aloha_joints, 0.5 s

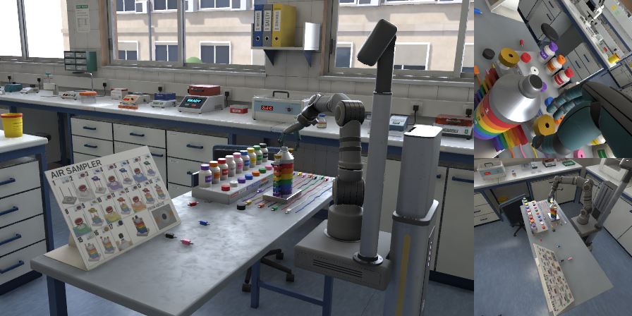R joints 68 6 19 92 35 73 -79, 389 -233 203, 0 0 -100, 93 38 0, 36, tips 13 15 105, 18 64 106, 3 64 105. Torso joints 437. Base. Camera -365 1462 606, 50 -83 -24, -86 -52 1
[1.180, 0.098, 0.327, 1.600, 0.602, 1.277, -1.375, 0.45, 0.013, 0.015, 0.105, 0.018, 0.064, 0.106, 0.003, 0.064, 0.105, 0.437, 0.000, 0.000, 0.000]

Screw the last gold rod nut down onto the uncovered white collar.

[1.121, 0.566, 0.527, 1.031, 0.314, 1.894, -1.953, 0.45, 0.012, 0.015, 0.105, 0.018, 0.064, 0.106, 0.003, 0.064, 0.105, 0.436, 0.000, 0.000, 0.000]
